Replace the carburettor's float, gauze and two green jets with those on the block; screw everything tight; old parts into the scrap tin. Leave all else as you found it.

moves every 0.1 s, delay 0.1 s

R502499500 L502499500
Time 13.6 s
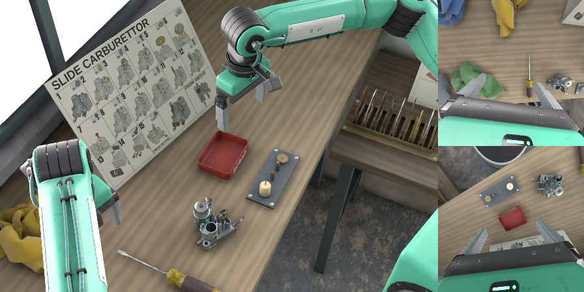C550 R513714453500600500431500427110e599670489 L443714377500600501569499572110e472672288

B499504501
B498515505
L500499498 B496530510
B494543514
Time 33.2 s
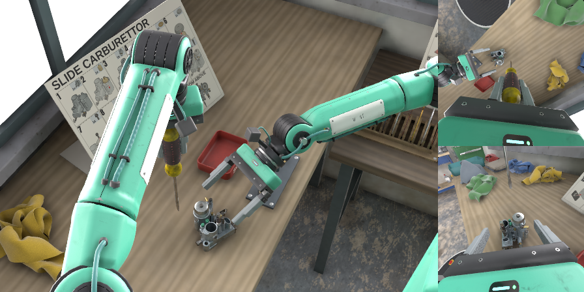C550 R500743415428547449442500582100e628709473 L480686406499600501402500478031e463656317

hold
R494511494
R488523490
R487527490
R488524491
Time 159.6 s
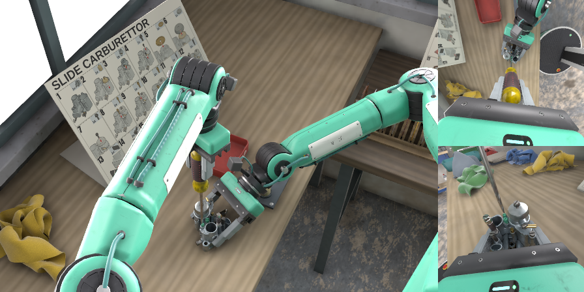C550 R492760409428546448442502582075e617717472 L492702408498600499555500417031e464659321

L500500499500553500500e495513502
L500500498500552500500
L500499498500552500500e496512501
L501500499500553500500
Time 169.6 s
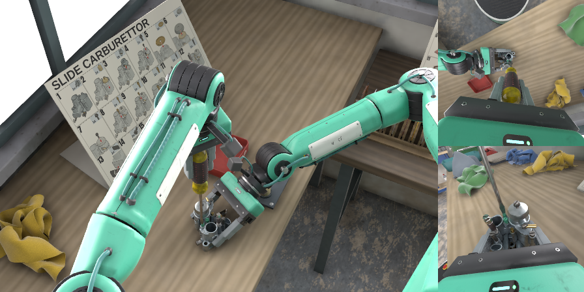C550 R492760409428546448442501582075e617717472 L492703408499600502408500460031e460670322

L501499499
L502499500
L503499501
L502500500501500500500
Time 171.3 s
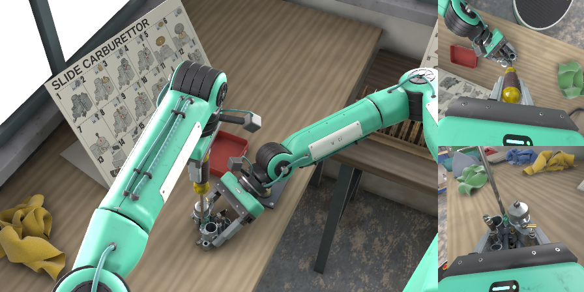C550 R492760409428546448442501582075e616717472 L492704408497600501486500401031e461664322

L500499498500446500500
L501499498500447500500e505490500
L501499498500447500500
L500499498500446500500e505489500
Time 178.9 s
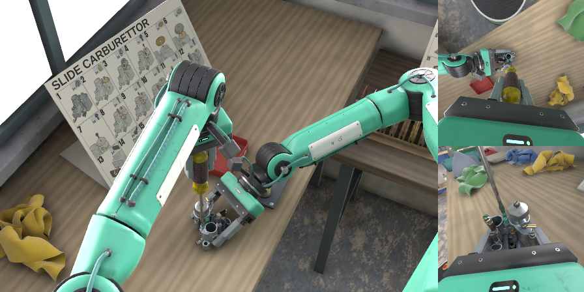C550 R492760409428546448442502582075e617717472 L492703408499600503408500461031e460671322

L502499500
L503499501
L502500501
L501500499501500499500
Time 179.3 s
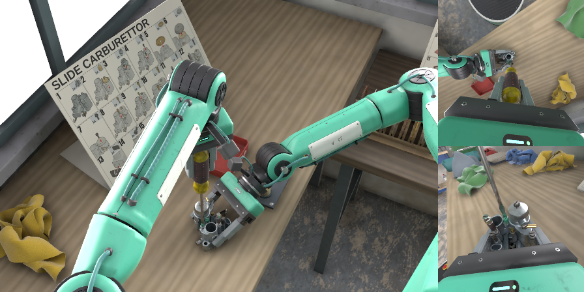C550 R492760409428546448442502582075e617717472 L493703409498600502408499461031e460671324

L500501497
hold
hold
L500500499
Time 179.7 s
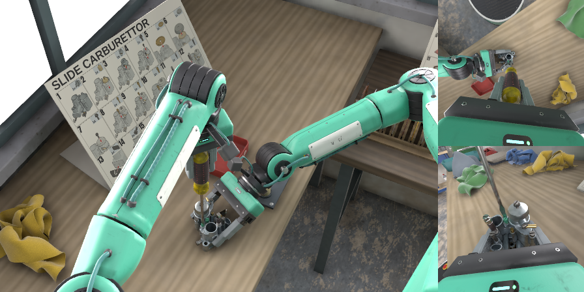C550 R492760409428546448442502582075e617717472 L492704408499600503408500461031e460672323

hold
L500500499500497500500
L500499498501478500500e501495499
L500499498501457500500
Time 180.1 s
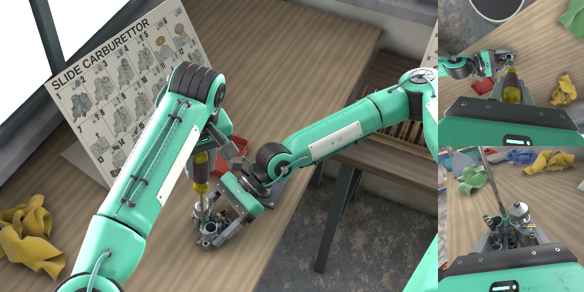C550 R492760409428546448442502582075e617717472 L492704408499600502410500456031e460671323

L500499498501448500500e503490500
L500499498500447500500
L500499498500447500500e503491500
L500499498500447500500
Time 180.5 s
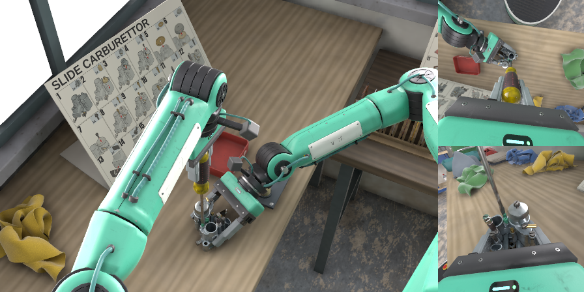C550 R492760409428546448442502582075e616717472 L492704408498600501466500406031e461666322

L500499498500446500500e504490500
L500499498500446500500
L500499498500446500500e505489500
L500499498500446500500
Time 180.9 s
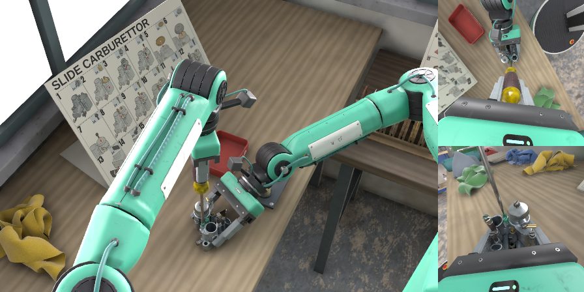C550 R492760409428546448442502582075e617717472 L492704408498600499544500410031e463661321

L501499498500446500500
L501499498500447501500e505490500
L501499499500447500500
L500499498500446500500e504489497
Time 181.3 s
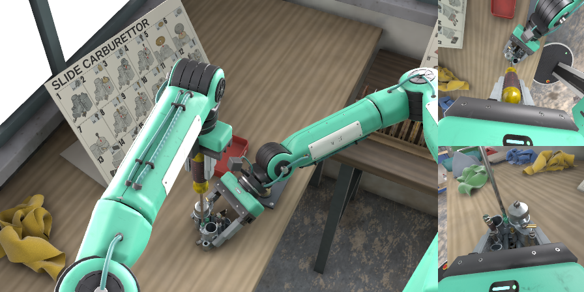C550 R492760409428546448442502582075e616717472 L492704408499600498595500470031e464657321

L500499498500446500500
L500498498500451500500e505489498
L500496499500473500500
L500493498500499501500
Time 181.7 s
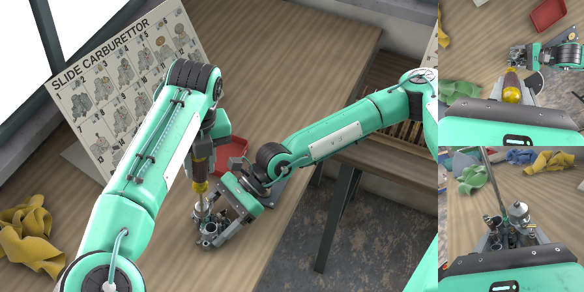C550 R492760409428546448442501582075e617717472 L492703408502600498591499542031e466652319

L500494498500525501500
L500497498500544500500e496511504
L500499499500551500500
L500498498500552500500e496512504
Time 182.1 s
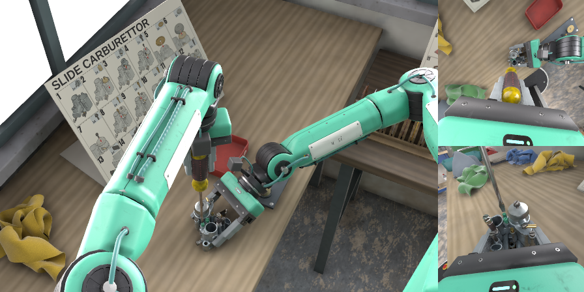C550 R492760409428546448442502582075e617717472 L492702408500600497600500499031e465656320

L500499498500552500500
L500499499500552500500e496512503
L500499499500552500500
L500499498500552500500e496511503
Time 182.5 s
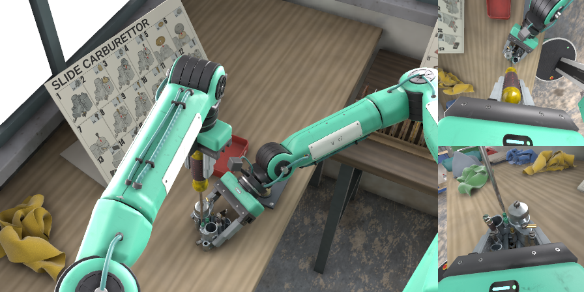C550 R492760409428546448442502582075e617717472 L492702408498600498570500429031e463660321

L500499498500552500500
L500499499500553500500e497511502
L500500499500553500500
L500500499500552500500e496512501
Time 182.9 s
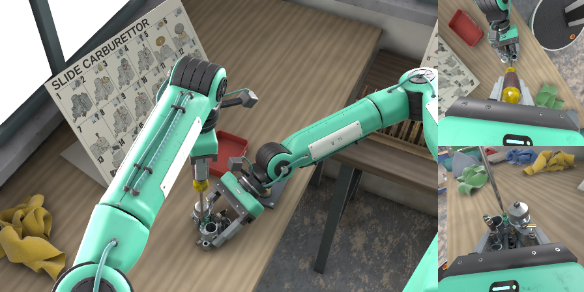C550 R492760409428546448442502582075e616717472 L492702408497600500499500400031e461665322

L501500499500552500500
L501500499500552500500e497511501
L501500498500553500500
L500500498500549500500e497510501
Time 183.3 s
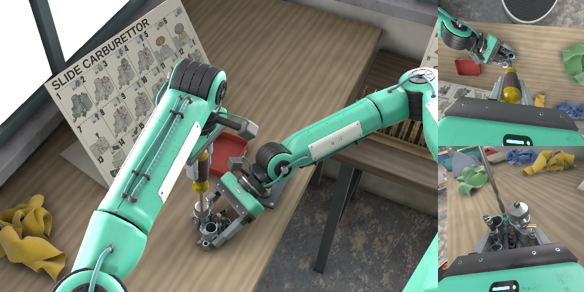C550 R492760409428546448442501582075e616717472 L492702408498600502428500430031e460670322

L500501498500530500500
L501500499500511500500
L502500500
L502499500
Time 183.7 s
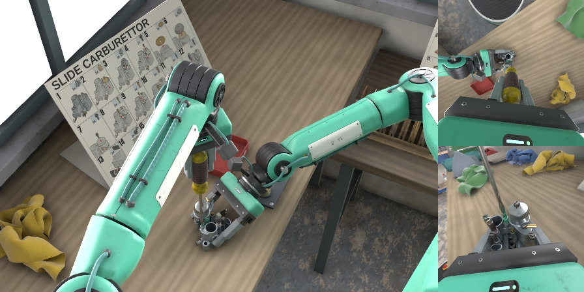C550 R492760409428546448442502582075e617717472 L492703408499600503408500461031e460671323

L503499500
L502500500501500499500
L501500499
L499501498
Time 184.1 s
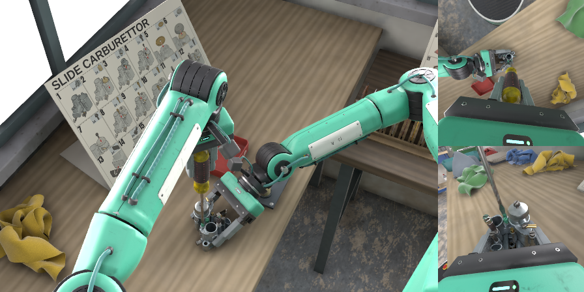C550 R492760409428546448442501582075e617717472 L493703409498600502408499462031e460671323

hold
hold
hold
L500499498501478500500
